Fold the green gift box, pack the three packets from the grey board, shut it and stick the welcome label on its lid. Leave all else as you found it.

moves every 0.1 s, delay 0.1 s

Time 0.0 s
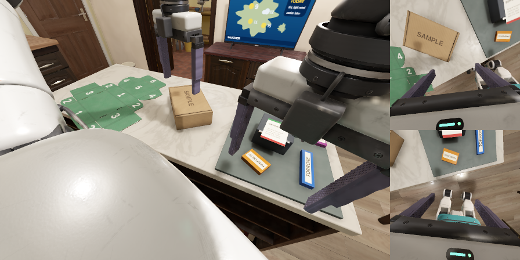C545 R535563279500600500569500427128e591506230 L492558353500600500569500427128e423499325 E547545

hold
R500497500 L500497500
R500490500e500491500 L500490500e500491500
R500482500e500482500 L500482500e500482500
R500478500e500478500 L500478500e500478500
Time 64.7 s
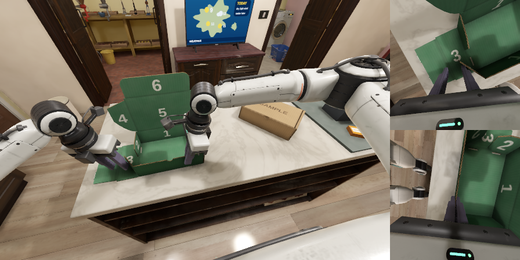C546 R497617318482598497476498597003e583539314 L437620316508599512600492497041e386572247 E486546

L543497507492486499500e531500535
L544496491491486498500e519491525
L540496480491486497500e510486517
L524497484495491498500e504491508
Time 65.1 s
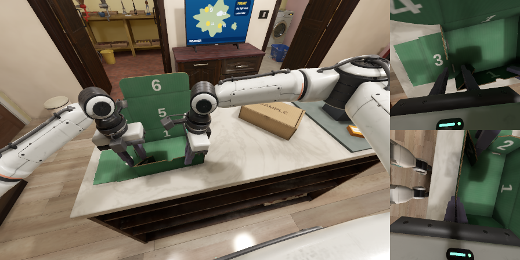C546 R497617318482598497476499597003e583539314 L455619317508600500598492519041e399571263 E486546

L508499493e500496502
hold
L500497500
L499483502500501500500e496484504
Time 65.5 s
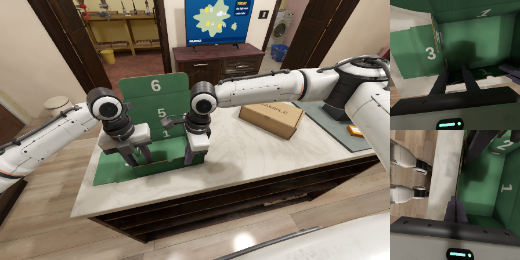C546 R497617318482598497475499597003e583539314 L459619314509600497597492525041e399569265 E486546

L497467504501502500500e494471507
L496460505e494466507
L493462505501501499460e493466504
L478474504502501498460e484478491
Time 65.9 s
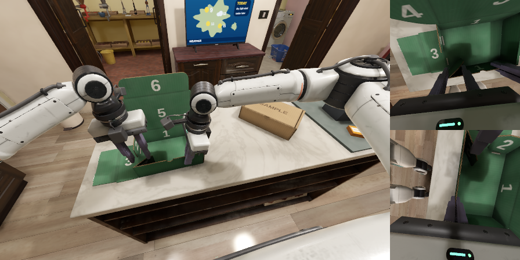C546 R497617318482598497475499597003e582539314 L458605316509600499597491523042e398558268 E486546

L462486503503500496460e475491478
L455495502504499495500
L454499501504499495461
L454501501504499495500
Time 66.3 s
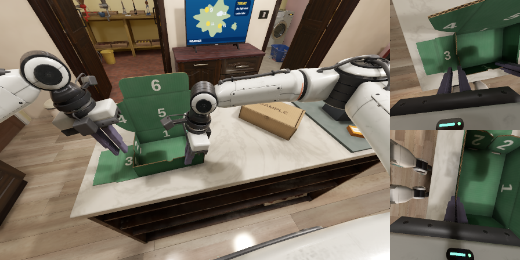C546 R497617318482598497475499597003e583539314 L442599317515599504596484522006e388553259 E486546

L453502500504499496500
L454502500504500496500
L455501500504500495500
R501499500500500502500 L458500497503500493500
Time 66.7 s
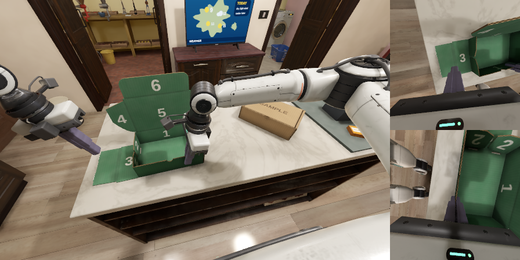C546 R497617318482598497475499597003e583539314 L421600317523597510595476522000e378554245 E486546

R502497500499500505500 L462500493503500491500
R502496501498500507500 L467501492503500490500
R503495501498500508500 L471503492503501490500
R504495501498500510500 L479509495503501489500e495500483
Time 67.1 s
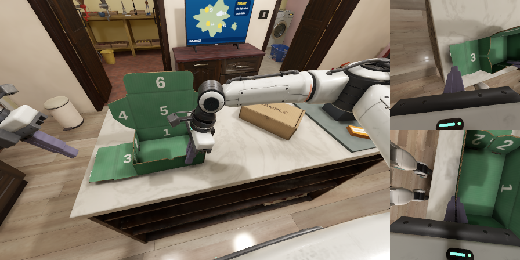C546 R497616318475597495476499597003e587540313 L405600314536592514590462520000e373554233 E486546

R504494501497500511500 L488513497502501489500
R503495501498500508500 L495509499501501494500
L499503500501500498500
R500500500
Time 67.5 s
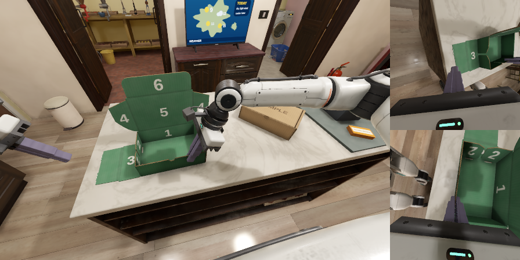C546 R499614319463593492476498597003e597543309 L401604313548587516585450517000e372555228 E486546

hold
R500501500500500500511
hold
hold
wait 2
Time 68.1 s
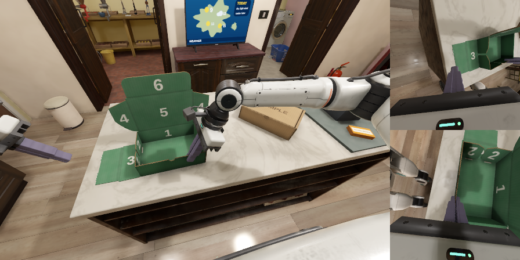C546 R499614319463592492476498597003e597543309 L401604313547586516585450517000e372555227 E486546

hold
R500500500500500499500
R500503500501500494500
R500506500503500489500
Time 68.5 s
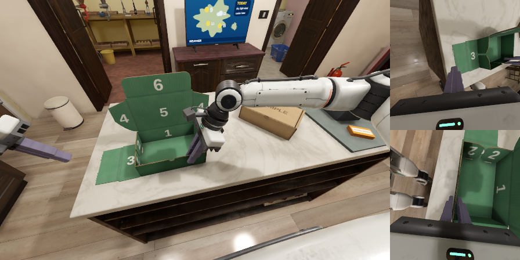C546 R499614319463593492476498597014e597543309 L401604313547586516585450518000e372555227 E486546

R500507500504500487500
R500507500503500487500e471489510
R500504500502500492500 Le500500500
hold
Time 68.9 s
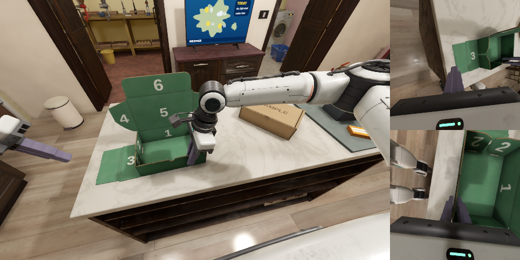C546 R499618318480598496475499597014e586540313 L401604313547586516585450518000e372555227 E486546

R501500500
R500498501500500500486
hold
L500501500
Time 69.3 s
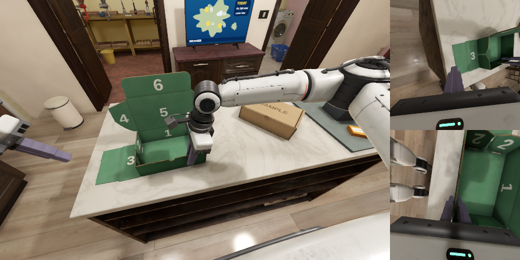C546 R499617319483598497475498597014e584539314 L401604313547586516585450517000e372555227 E486546

hold
hold
hold
R500500500500500501500
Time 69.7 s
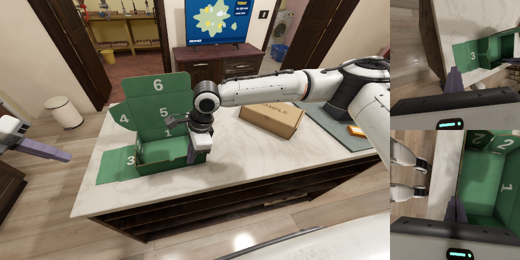C546 R499617319483598497475498597003e584539314 L401604313547586516585450518000e372555227 E486546

R501498500499500503500 L502500500
R502497500498500507500 L503500501
R504495501498500510500e526502491 L504500501
R505494501497500512500 L504500501
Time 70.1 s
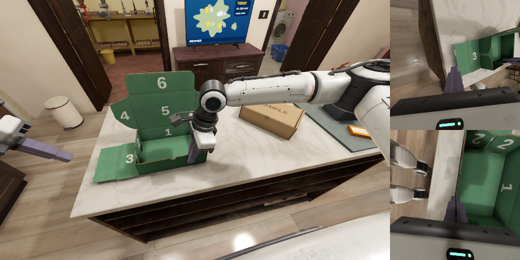C546 R499616319476597496475498597003e588540313 L402604313548586516585450517000e372555228 E486546

R504495501497500510500 L504500501
R502496501498500507500 L503500501
R501498501499500504500
R500499500
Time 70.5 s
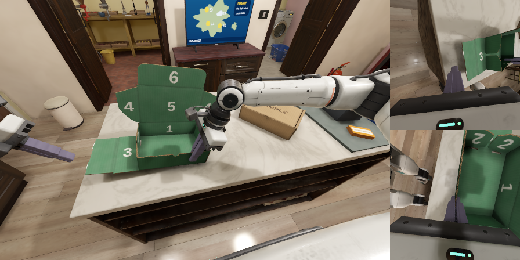C546 R501614319464593492476499597003e598542309 L403604314547586516585450518000e372555228 E486546

hold
hold
L513513503500500499500
L526524506500500498500
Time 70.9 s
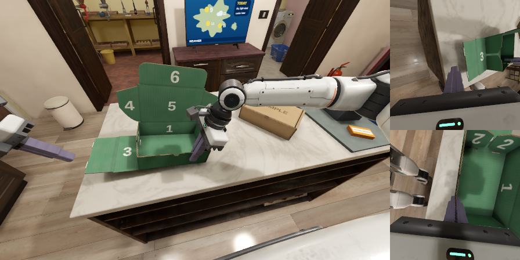C546 R501614319463593492476499597003e599542308 L403604314548586517585450518000e372555228 E486546

L530518507500501500500
L527503507500500503500
R500500500500500500500 L525486507499499506500
R499501499500500498500 L524473507498499509500
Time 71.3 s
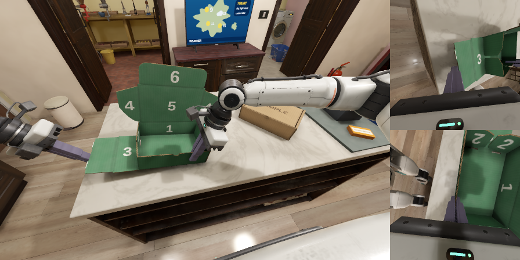C546 R501614319464593492476499597003e599542308 L416610317546588516586452518000e374559231 E486546

R495502498501500497500 L531472507497500511500
R494503499502500495500 L535478507496500511500
R494503499503499493500 L538486509497500510500
R494503500502499493500 L540493510497499510500
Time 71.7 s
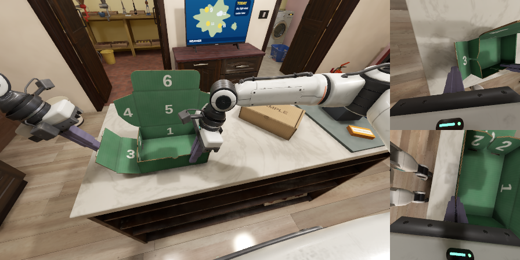C546 R500616319473596494476499597003e594541310 L428599320531594513592467521000e377555243 E486546

R494503500502499494500 L541501510497499511500e525492540
R496502500502499495500 L540506509497499511500
L535506508498499510500
R500502500501500498500 L528505507498500509500
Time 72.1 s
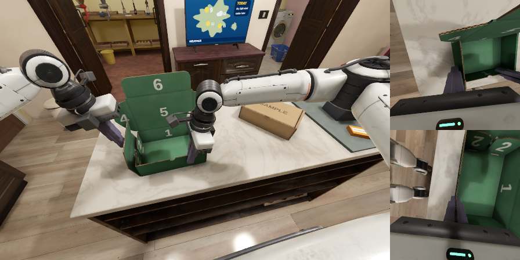C546 R499617319481598497476499597003e586539313 L445599324515598509596484523000e388552260 E486546

L522505506498500507500
L518508505498500506500
L517510505499500506500
L517512504499500506500
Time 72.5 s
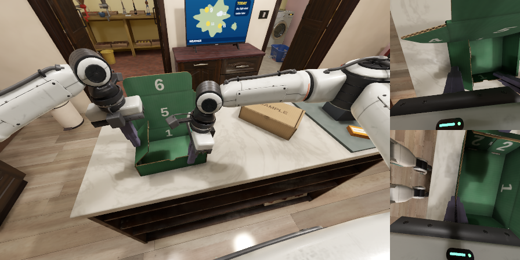C546 R499617319482598497476498597003e586539313 L454602327502600506597496524000e399551270 E486546

L514516503499500505500
L510521502499499504500
L507526502498499506500
L506530502498500507500
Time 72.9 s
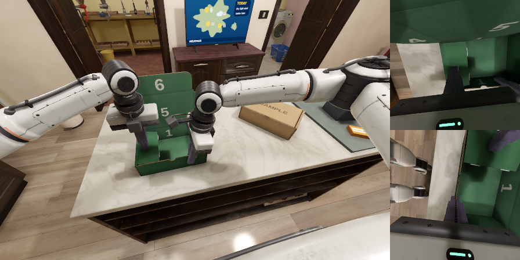C546 R499617319482598497476498597003e585539314 L459609328493600504597505525000e407552276 E486546

L504533501498500508500
L500532500498499507500
L493522498499499505500e504504501
L487511497499500503500
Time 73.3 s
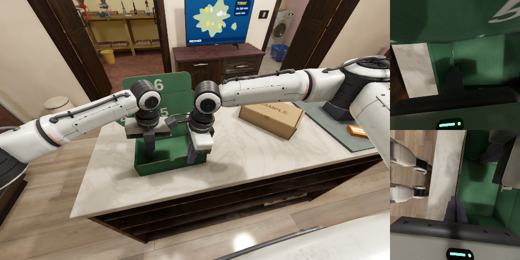C546 R499617319482598497476498597003e585539313 L461621328482598501595517525000e415556279 E486546

L484501497499500503500
L483496496499500504500
R503500500 L481493496499500505500
L479491497499499506500
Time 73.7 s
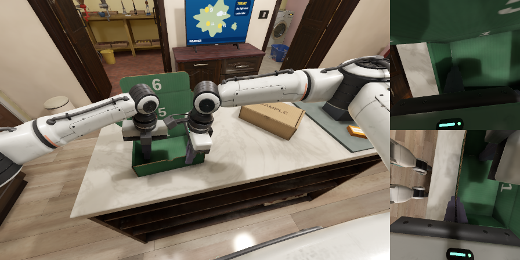C546 R497617318480598497474498597003e584539314 L456621326478598500595521524000e413555278 E486546

L477491497498499507500e495487500
L476493497498499507500e494482500
L480495498499499506500
hold
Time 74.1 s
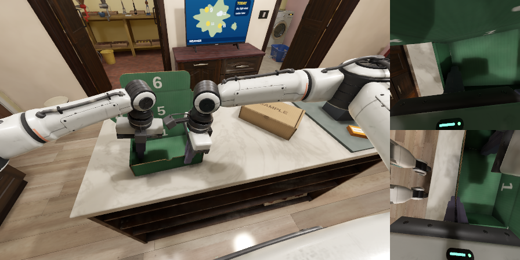C546 R496616318480598498474497596003e584539314 L451618325473596498593527524000e412551279 E486546

hold
hold
L492505501500499500500
L493511501501500497500
L493515501502500495500
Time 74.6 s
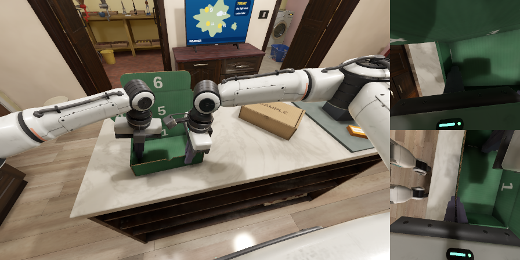C546 R497616318480598498474497597003e584539314 L451618325474597498594526524000e411550278 E486546

L495514501502500496500
L503507503
L511501505499499503500
L512497505
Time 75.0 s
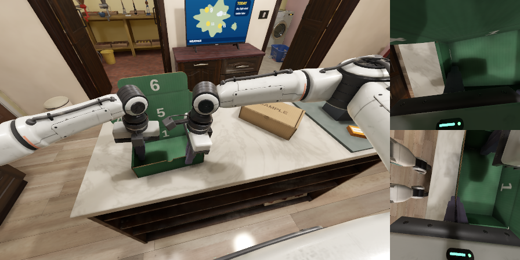C546 R498617318482598498474497597003e584539314 L452622326481598501595518524000e408553276 E486546

L509492503500500500500
L504488501501501497500
L502482500502501494500
L502468500503501489500
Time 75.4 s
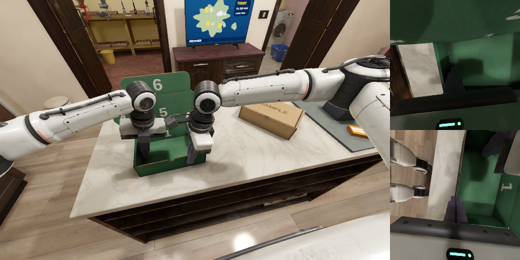C546 R499617318482598497476498597003e585539314 L456619327481598500595519525000e412552278 E486546

L502458500504501486500
L500468500503500490500e482488490
L499486500501500495500
L497496500
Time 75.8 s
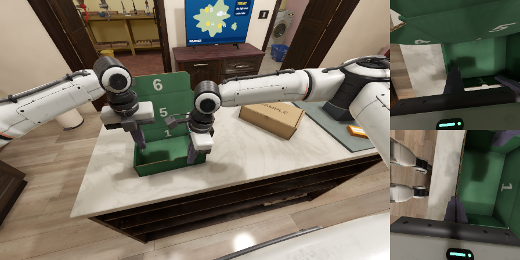C546 R499617319482598497476498597003e585539314 L456605327497600505597502524000e403548274 E486546

L494499499
L488499497
L483500495
L488503497
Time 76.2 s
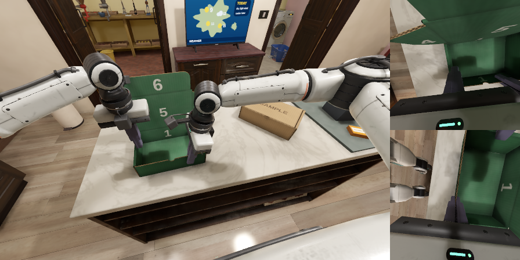C546 R499617318482598497476498597003e585539314 L453604326498600505597500524000e400547272 E486546

L496506499
L500508500
L500509500
L500509500
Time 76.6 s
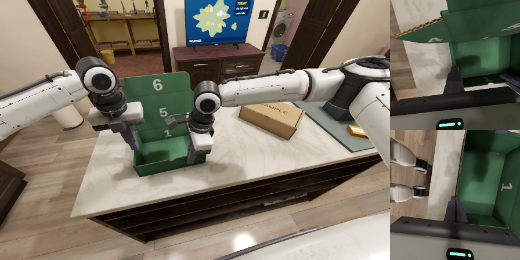C546 R499617318482598497476498597003e585539314 L450606326498600505597500524000e398548270 E486546

L500510500
L499512500
L499514499
hold
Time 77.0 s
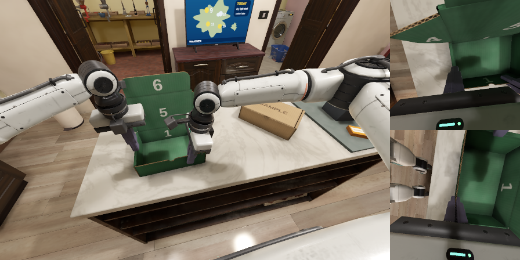C546 R499617319482598498476498597003e584539314 L451607326499600506597500524000e398549271 E486546

L499514499499500500500
hold
hold
hold
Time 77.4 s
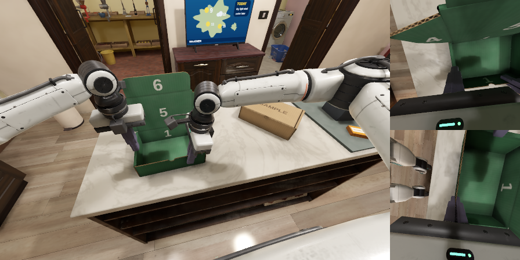C546 R499617319482598498476498597003e584539314 L451607326499600505597500524000e398549271 E486546

L499503499
L499494498500500500536
L501491493503500501500
L503492486507500502500
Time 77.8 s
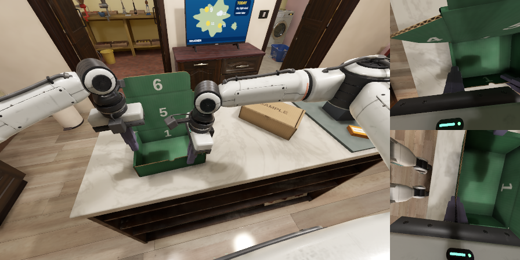C546 R499617318482598497475498597003e585539313 L451605325499600505597500524000e398549270 E486546

L505495479509500502500
L505496476510500502500e486498487
L504496479509500502500e488496489
L503500486506500502500
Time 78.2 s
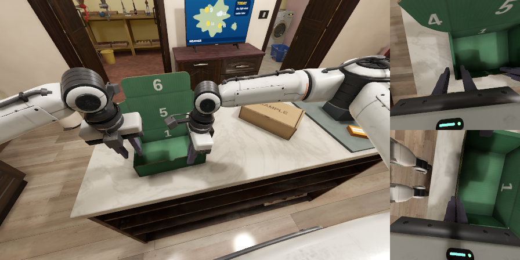C546 R499617318482598497476498597003e585539314 L453603316495598519597500524036e393548265 E486546

L501515496503500501500
L499529505501500500484
L497536508
L498533508
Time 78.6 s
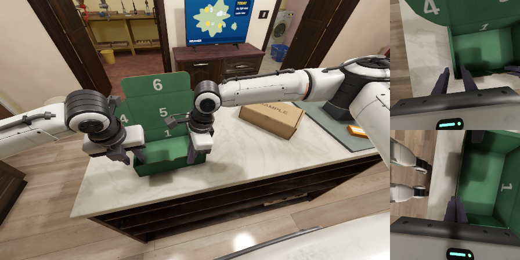C546 R499617318482598497476498597003e585539314 L453611315494597524597500524036e391551263 E486546

L499521505
L500507502500500500500
hold
R500500500500500500532 L500499500500500500480
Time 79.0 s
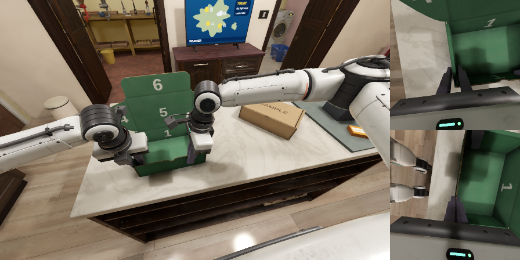C546 R499617318482598497476498597003e585539314 L452619317494597523597500524020e392555263 E486546

hold
hold
hold
hold
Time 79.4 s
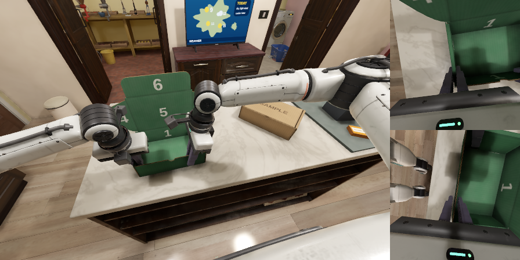C546 R499617319482598497476498597028e585539314 L452618317494597523597500524009e391555263 E486546

hold
R500498500
R502488500
R505475501
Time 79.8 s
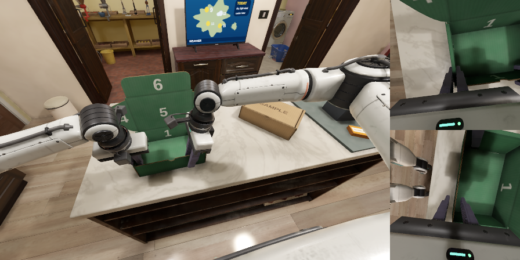C546 R499616318482598497475498597035e585538314 L452618317494597523597500524009e391555263 E486546

R511464503500501499500
R516459506500503498500e511478494
R524464511500508495500e511477493
R532471516500512491500 L499498499
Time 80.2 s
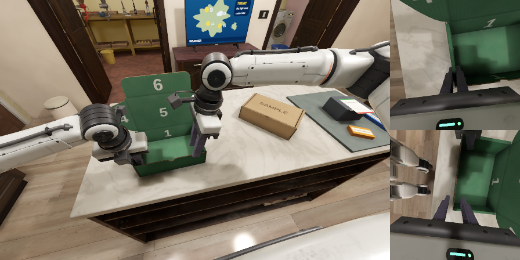C546 R504600321484599498479498598035e589532312 L452618317494597523597500524009e391555263 E486546

R536475519499514490500 L498489497
R537476520499515491500 L497478494
R539477522500515493500 L495467490
R539478524500515496500e518490489 L493460488e491478494
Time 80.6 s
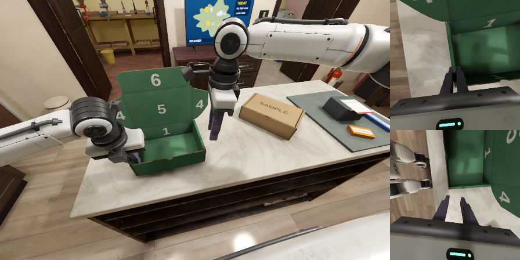C546 R520589329497600499500501600035e593525309 L451612315494597523597500524009e391553262 E486546

R539480524500515498500 L493458487
R538481524500514499500 L494459487
R532485520500511499500 L495467489
R523489514500508499500 L496476493
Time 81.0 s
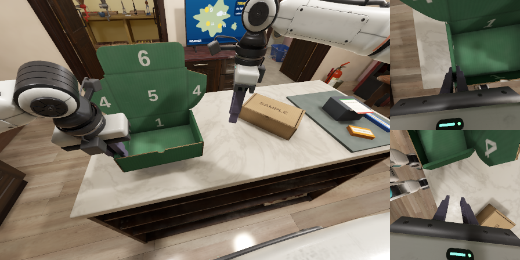C546 R537580339499600499522501598035e602522304 L448594309494597524597500524009e387544260 E486546

R511494508501505499500 L497488497
L499496499
hold
hold
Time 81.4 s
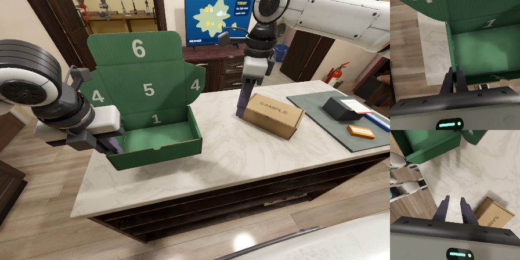C546 R541578342500600500528500596035e604522302 L447590308494597523597501524009e386541259 E486546

hold
hold
B500500498
B498500492
B496500484
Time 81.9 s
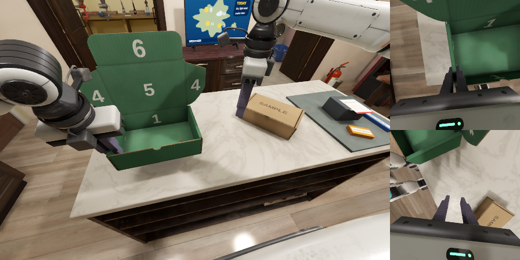C546 R541578342500600500528500596035e604522303 L447590308494597523597500524009e386541259 E486546

R501500499 B493500475
R502500499 L501499500 B491500466
B489500458
B488501450
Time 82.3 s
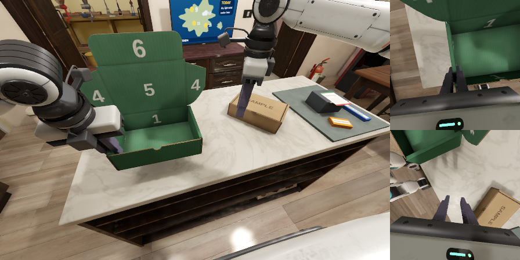C546 R541578342500600500528500596035e603522304 L447590308494597523597500524009e386542258 E486546

L501500500 B486501444
B484501438
R501500500 B483501433
L501499500 B482501428
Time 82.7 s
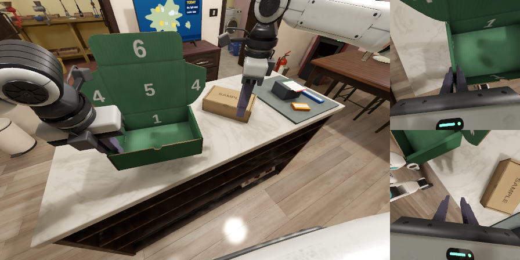C546 R541578342500600500527500596035e602522305 L448590308494597523597500524009e385542257 E486546

B481501424
R500500499 B480502421
B479502419
B479502419
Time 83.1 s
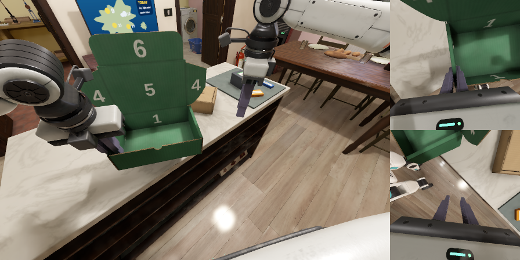C546 R542579342500600500527500596035e601522306 L448590308494597523597501524009e385541257 E486546

B480501419
B480501420
B480501421
B481502424
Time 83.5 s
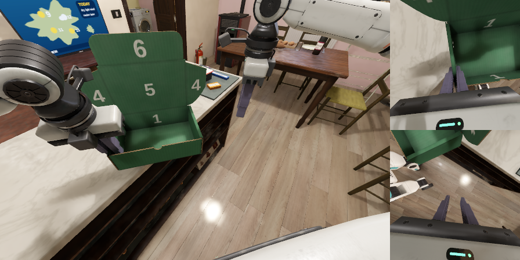C546 R541579342500600500527500596035e601522306 L448590308494597523597501524009e385541257 E486546

B482502429
B483501434
L500500500501500499500 B485501439
B486501444
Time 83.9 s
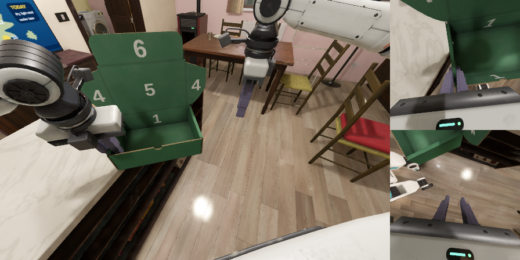C546 R541578342500600500527500596035e602522305 L448590308494597523597501524009e385541257 E486546

L499500500 B488500451
R499500500 B490500459
B492500468
R499500501 B494500476
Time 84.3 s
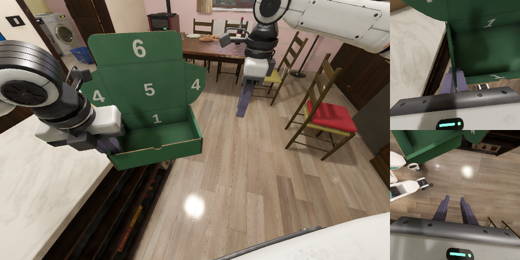C546 R541579342500600500527500596035e603522304 L447590308494597523597500524009e385542258 E486546

L499500500 B496500484
R499500500 L499500500 B498500493
B502500498
B507500498
